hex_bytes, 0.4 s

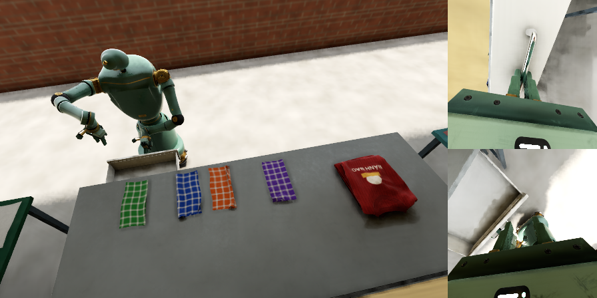R -792 988 863, -14 99 4, -92 -15 36, 41. L -616 1248 942, 16 22 -96, -4 98 21, 10. Base. Camera 1955, -3 78 62, 100 4 0

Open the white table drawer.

800800800800800800A0480081A787800800800FD4800800800
